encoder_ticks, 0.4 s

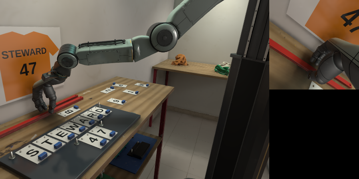R joints 14 38 45 -24 -53 42, 769 -229 31, -1 -1 -100, 69 -73 0, 27, tips 20 34 148, 30 80 150, 8 80 149, -13 49 79. Torso joints 787. Base. Camera 689 551 381, -35 -88 -33, -94 35 6
2212,2475,2559,1773,1449,2522,27,20,34,148,30,80,150,8,80,149,-13,49,79,787,0,0,2048

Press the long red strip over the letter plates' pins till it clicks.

2212,2484,2523,1764,1474,2536,26,20,35,148,31,78,149,8,79,149,-13,49,79,787,0,0,2048
